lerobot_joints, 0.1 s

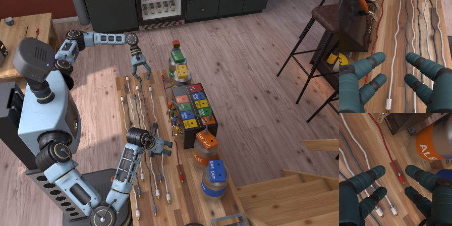R joints 38 49 -35 128 52 -93 79, 480 -172 184, 46 17 -87, 82 -46 34, 27, tips 18 -22 131, 19 22 131, -19 22 131, -19 -22 131. L joints 54 82 -59 94 128 -73 3, 460 319 177, 11 -69 -71, -99 -5 -11, 28, tips 18 22 131, 19 -22 131, -19 -22 131, -19 22 131. Torso joints 696. Base. Camera 399 -797 1206, 11 63 -77, 98 -21 -3
{"right_j1.pos": 38.4, "right_j2.pos": 48.6, "right_j3.pos": -34.9, "right_j4.pos": 127.7, "right_j5.pos": 52.3, "right_j6.pos": -92.6, "right_j7.pos": 79.1, "right_grip.pos": 24, "right_thumb_x.pos": 18.4, "right_thumb_y.pos": -21.6, "right_thumb_z.pos": 131.0, "right_index_x.pos": 18.6, "right_index_y.pos": 21.6, "right_index_z.pos": 131.4, "right_middle_x.pos": -18.6, "right_middle_y.pos": 21.9, "right_middle_z.pos": 131.2, "right_ring_x.pos": -18.6, "right_ring_y.pos": -21.6, "right_ring_z.pos": 131.1, "left_j1.pos": 54.4, "left_j2.pos": 81.7, "left_j3.pos": -59.1, "left_j4.pos": 94.4, "left_j5.pos": 128.4, "left_j6.pos": -72.5, "left_j7.pos": 2.9, "left_grip.pos": 25, "left_thumb_x.pos": 18.5, "left_thumb_y.pos": 21.9, "left_thumb_z.pos": 130.9, "left_index_x.pos": 18.6, "left_index_y.pos": -21.8, "left_index_z.pos": 131.1, "left_middle_x.pos": -18.6, "left_middle_y.pos": -21.6, "left_middle_z.pos": 130.9, "left_ring_x.pos": -18.6, "left_ring_y.pos": 21.8, "left_ring_z.pos": 130.8, "t1.pos": 695.8, "forward.pos": 0.0, "left.pos": 0.0, "turn_left.pos": 0.0}

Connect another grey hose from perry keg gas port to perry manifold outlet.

{"right_j1.pos": 39.8, "right_j2.pos": 47.4, "right_j3.pos": -39.6, "right_j4.pos": 121.4, "right_j5.pos": 57.1, "right_j6.pos": -96.6, "right_j7.pos": 68.8, "right_grip.pos": 24, "right_thumb_x.pos": 18.4, "right_thumb_y.pos": -22.1, "right_thumb_z.pos": 131.1, "right_index_x.pos": 18.6, "right_index_y.pos": 21.8, "right_index_z.pos": 131.5, "right_middle_x.pos": -18.6, "right_middle_y.pos": 22.8, "right_middle_z.pos": 131.2, "right_ring_x.pos": -18.6, "right_ring_y.pos": -22.1, "right_ring_z.pos": 131.1, "left_j1.pos": 54.4, "left_j2.pos": 84.1, "left_j3.pos": -60.3, "left_j4.pos": 93.3, "left_j5.pos": 113.6, "left_j6.pos": -76.5, "left_j7.pos": 2.7, "left_grip.pos": 25, "left_thumb_x.pos": 18.5, "left_thumb_y.pos": 22.4, "left_thumb_z.pos": 131.0, "left_index_x.pos": 18.6, "left_index_y.pos": -22.1, "left_index_z.pos": 130.9, "left_middle_x.pos": -18.6, "left_middle_y.pos": -22.0, "left_middle_z.pos": 130.8, "left_ring_x.pos": -18.6, "left_ring_y.pos": 22.5, "left_ring_z.pos": 130.9, "t1.pos": 695.8, "forward.pos": -0.1, "left.pos": 0.1, "turn_left.pos": 0.0}
